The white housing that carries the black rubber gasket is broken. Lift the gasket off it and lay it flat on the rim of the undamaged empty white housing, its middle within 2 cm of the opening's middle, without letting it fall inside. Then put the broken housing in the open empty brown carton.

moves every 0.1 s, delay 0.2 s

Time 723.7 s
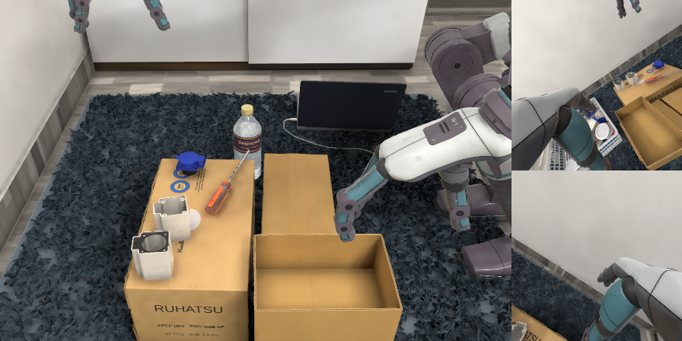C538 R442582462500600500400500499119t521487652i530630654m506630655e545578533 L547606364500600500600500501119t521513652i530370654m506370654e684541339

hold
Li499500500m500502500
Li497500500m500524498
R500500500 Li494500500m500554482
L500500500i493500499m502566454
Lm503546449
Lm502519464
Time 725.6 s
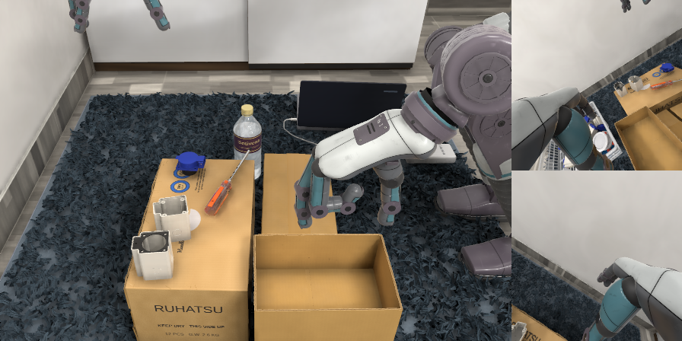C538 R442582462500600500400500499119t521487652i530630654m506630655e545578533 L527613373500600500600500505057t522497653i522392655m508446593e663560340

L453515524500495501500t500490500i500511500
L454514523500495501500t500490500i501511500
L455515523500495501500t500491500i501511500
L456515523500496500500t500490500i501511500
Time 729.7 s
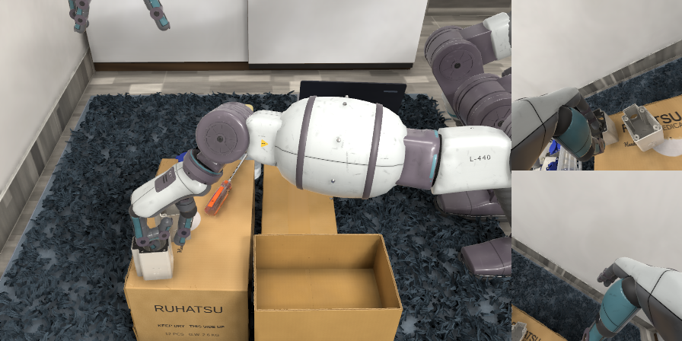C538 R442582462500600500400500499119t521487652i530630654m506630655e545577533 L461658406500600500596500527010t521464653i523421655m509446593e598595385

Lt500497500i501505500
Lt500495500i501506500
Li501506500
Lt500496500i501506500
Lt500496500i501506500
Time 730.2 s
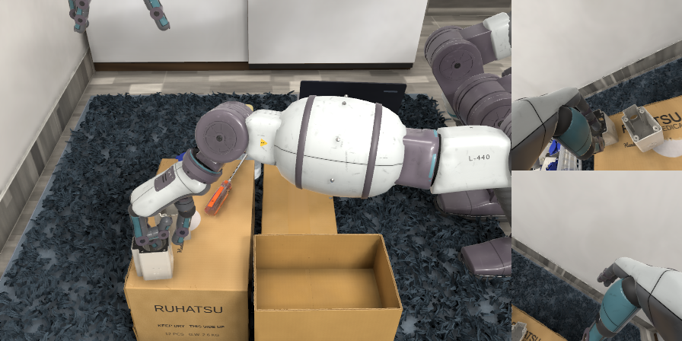C538 R442582462500600500400500499119t521487652i530630654m506630655e545577533 L461658406500600500596500527004t521460653i524425655m509446593e598595385

Lt500496500i501506500
Lt500496500i500506500
Lt500496500
L500499500t500496500
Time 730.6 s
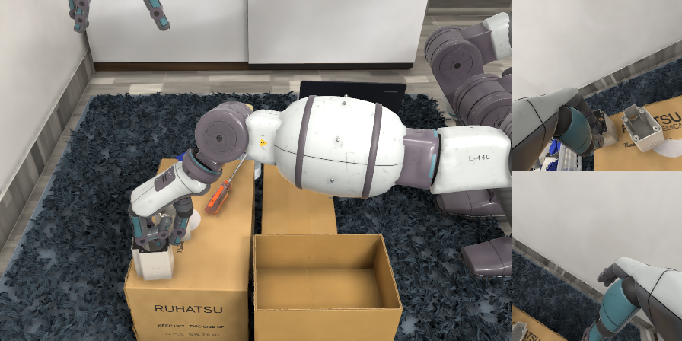C538 R442582462500600500400500499119t521487652i530630654m506630655e545577533 L461658406500600500596500527000t522456653i525431656m509446593e598595385

L500497500t500497499i501504499m500500499
L500494500t501494498i501506498m500500496
L500490500
L500487501t501492498i501508498m500500496
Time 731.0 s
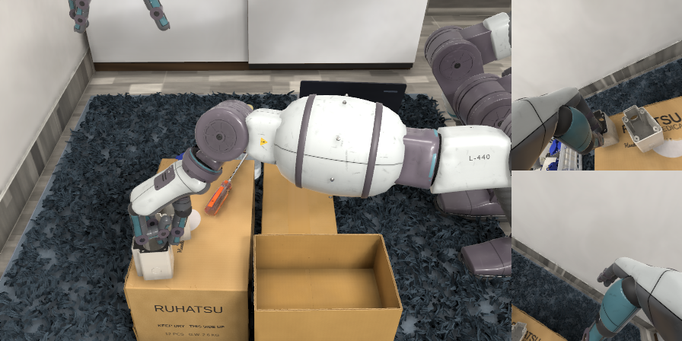C538 R442582462500600500400500499119t521487652i530630654m506630655e545577533 L461657406500600500596500527000t521455654i525435655m509446592e598595385

L500485501m500500496
L501488501
L500494500m500500496
hold
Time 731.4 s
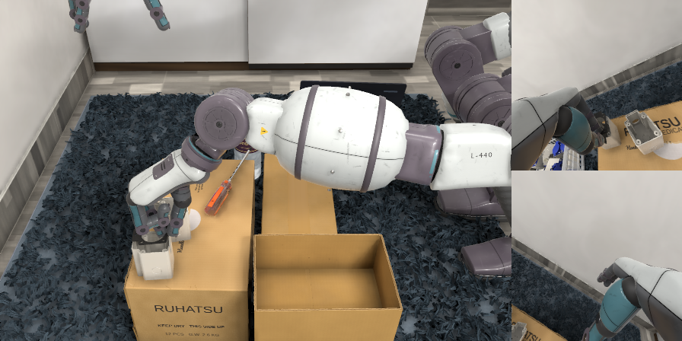C538 R442582462500600500400500499119t521487652i530630654m506630655e545577533 L461652406500600500596500527000t521455654i525436655m509445587e598595384

Lm500500496
hold
L500498503500505500500
L500496509500515500500
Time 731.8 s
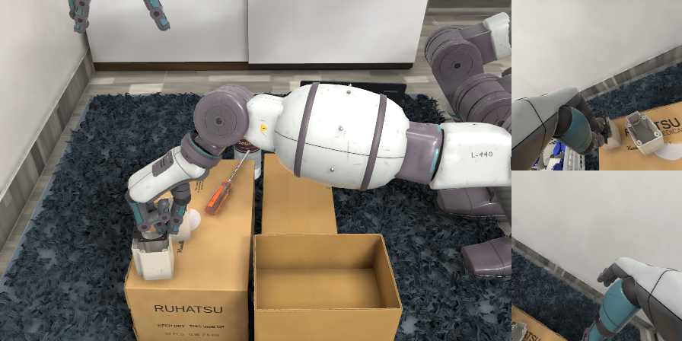C538 R442582462500600500400500499119t521487652i530630654m506630655e545577533 L461651406500600500596500527000t521455654i525436655m509445582e598595384

L500495512500523500500
L500495511500527500500
L500496511501529500500
L500498510501529500500i501505499m500499499
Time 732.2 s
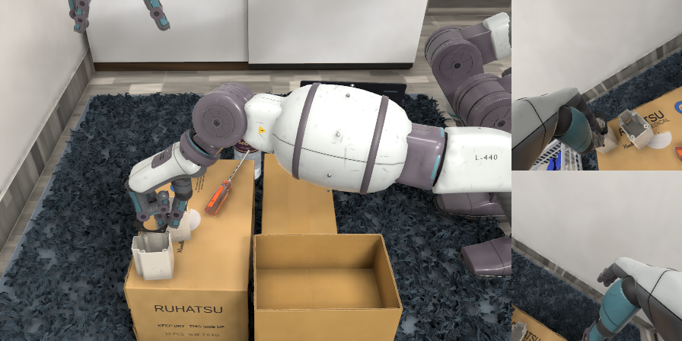C538 R442582462500600500400500499119t521487652i530630654m506630655e545577533 L461650410500600499600500504000t521455654i525436655m509445581e597592378

L500499510502529500500
L500500510502529499500
L499500510502528499500
L499501510502528500500
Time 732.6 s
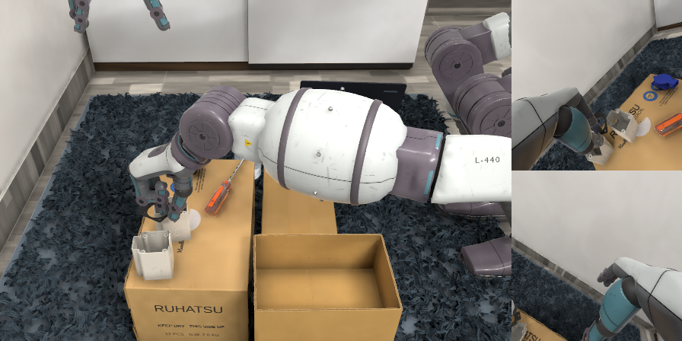C538 R442582462500600500400500499119t521487652i530630654m506630655e545577533 L461649414499600499594500467000t521454653i525435655m509445581e591584363

L500502510502528500500
L500504511501529499500
L500505512501527499500
L500506513501524499500
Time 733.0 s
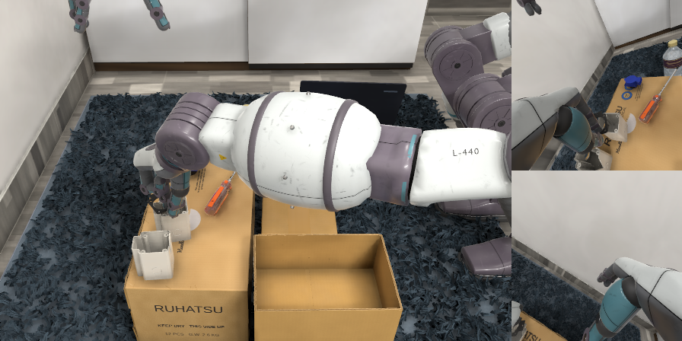C538 R442582462500600500400500499119t521487652i530630654m506630655e545577533 L461650419499600499570500428000t521454653i525435655m509444580e581576355

R500500500 L500504510501517500500
L499502506501509500500
hold
L500500500501500499500
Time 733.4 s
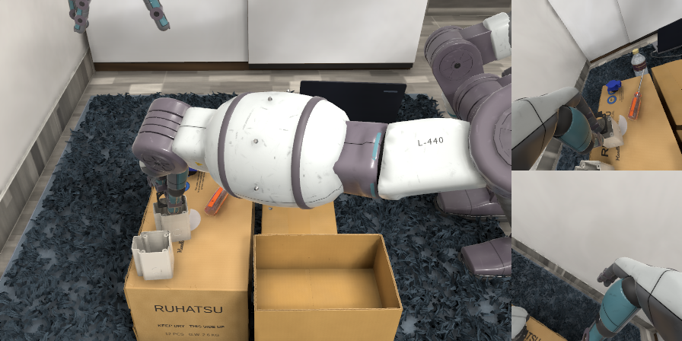C538 R442582462500600500400500499119t521487652i530630654m506630655e545577533 L461652423499600500546500411000t521454653i525435655m509444580e572573357

hold
hold
L500505500500498500500
R500500500 L501509500500496500500t503492498
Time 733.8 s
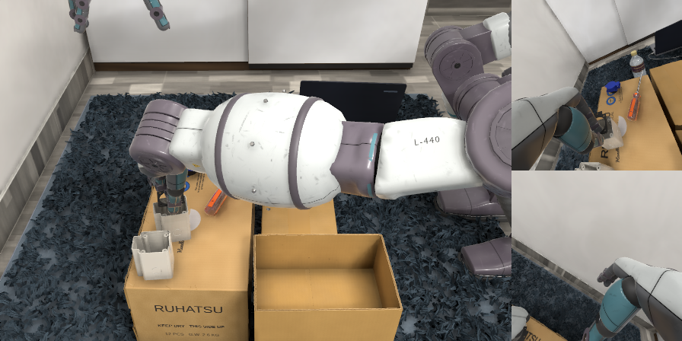C538 R442582462500600500400500499119t521487652i530630654m506630655e545577533 L461652424500600501544501410000t521454653i525435655m509444580e571573358

L501511500
L500509499499498500500
L500506499
hold
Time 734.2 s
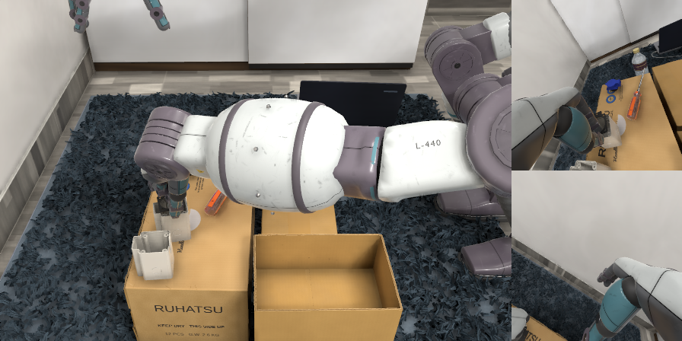C538 R442582462500600500400500499119t521487652i530630654m506630655e545577533 L461655424500600501547501412000t522453653i525434655m509444580e572574359

hold
hold
L500501500t501495498i501506498
Lt500498499i500502499
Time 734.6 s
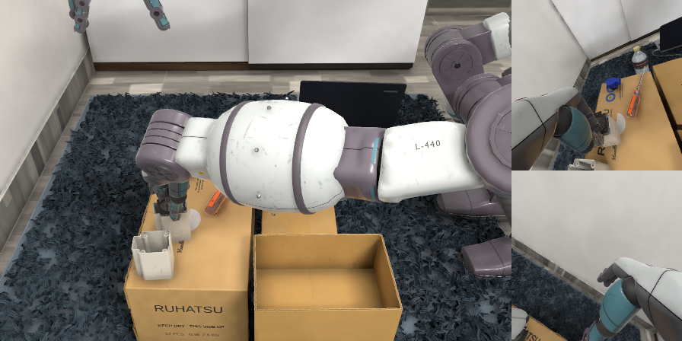C538 R442582462500600500400500499119t521487652i530630654m506630655e545577533 L461656423500600500548500412000t522453653i525434655m509444580e572574359

L500501500t500501500i500499500
hold
Lt500501500i500499500
Li500499500
Lt501503500i500497500
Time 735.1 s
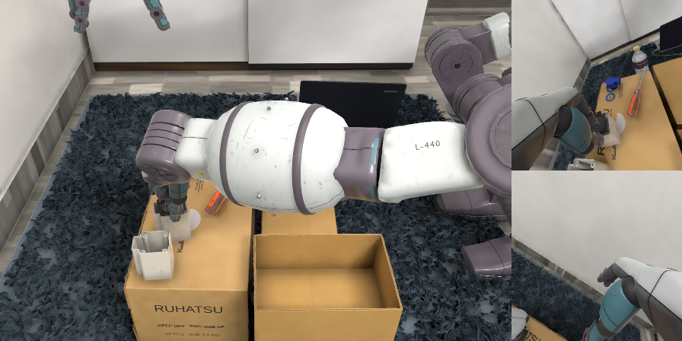C538 R442582462500600500400500499119t521487652i530630654m506630655e545577533 L461657423500600500548500412000t522455653i525433656m509444580e572574359

Lt501507500i499492500m500501504
Lt500508500i498491500m500501507
Lt499505500m500501509
Lt499500500
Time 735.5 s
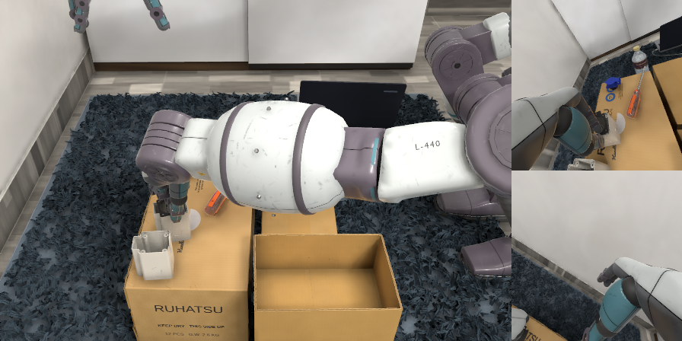C538 R442582462500600500400500499119t521487652i530630654m506630655e545577533 L461657423500600500548500412000t522458653i525429655m509445581e572574359

L500498500m500501504
L499488500500501500500t500502500i500497499m500500503
L498477497500504500500t500506500i499493499
L494474485500513500500t500510500i499490500
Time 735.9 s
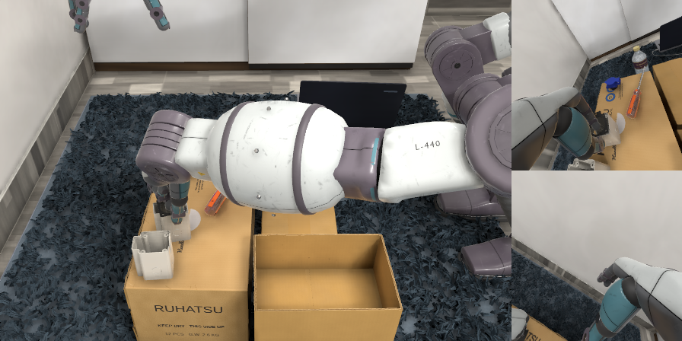C538 R442582462500600500400500499119t521487652i530630654m506630655e545577533 L461656423500600500548500412007t521462653i523423655m509446590e572574359

L490479472500521500500t500511500i499489500
L486489464501525500500t500511500i499489500
L487499463501524499500t500511500i499489500
L491507472500517499500t500511500i499489500
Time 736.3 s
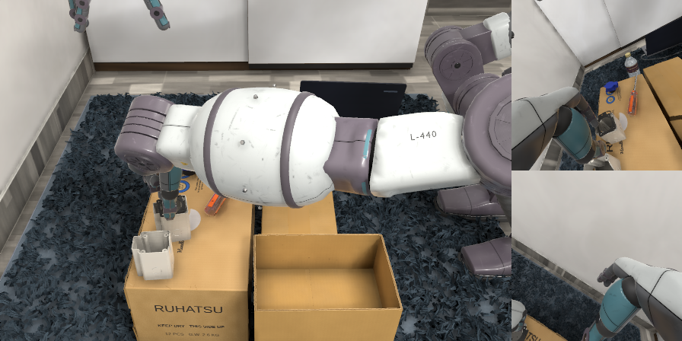C538 R442582462500600500400500499119t521487652i530630654m506630655e545577533 L459647418499600500533500405021t521471653i523413655m509446592e567569356

L495511484499508499500t500509500i499491500
L499509494499503499500t500506500i500495500
L500504498
hold
